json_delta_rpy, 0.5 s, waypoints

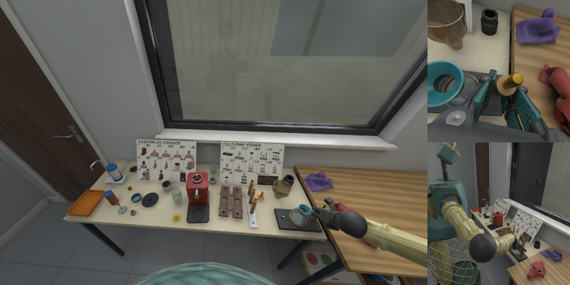R 653 -390 99, 61 4 -79, 7 -100 0, 21. Base. Camera 134 24 842, 76 23 -60, 29 -96 0

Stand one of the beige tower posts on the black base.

{"arm": {"position": {"x": -0.3, "y": 0.0, "z": -3.7}, "rotation": {"roll": -0.2, "pitch": 0.0, "yaw": 0.0}, "grip": 0.10}}
